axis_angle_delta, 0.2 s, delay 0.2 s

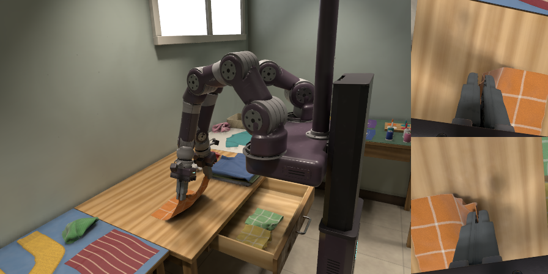R 415 -20 913, 0 -21 -98, -100 -2 0, 2. L 417 183 911, 0 30 -95, 100 1 0, 8. Base. Camera -225 917 1485, 53 -78 -32, -84 -54 -7

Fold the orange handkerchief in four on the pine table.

right position: 1.0 -0.1 -0.4; rotation: -0.20 0.88 -0.43 0.1; gripper: 0.0
left position: 1.0 -0.1 -0.6; gripper: 0.5
base: 0.0 0.0 0.0
